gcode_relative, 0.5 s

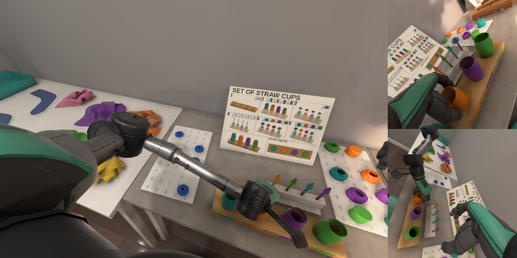R 433 -272 323, 3 0 -100, 38 92 1, 65, tips 15 7 125, 24 87 126, 7 86 125, -10 40 66, -21 39 60. L 354 -59 79, 1 -1 -100, -92 38 -1, 49, tips 16 -14 125, 24 -77 125, 6 -77 125, -10 -42 56, -22 -41 51. Base. Head 28 42. Camera 80 39 614, 64 34 -68, 46 -89 -1

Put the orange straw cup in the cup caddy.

T1 G91 G1 X0.0 Y0.0 Z0.0 A0.0 B0.0 C0.0 S64.8
T2 G91 G1 X0.0 Y0.0 Z0.0 A0.0 B0.0 C0.0 S64.3
T2 M100 (thumb) -0.7 18.9 1.5
T2 M100 (index) 0.7 -15.7 1.0
T2 M100 (middle) 0.3 -13.9 1.2
T2 M100 (ring) 0.1 3.2 3.3
T2 M100 (little) -0.7 0.1 3.2
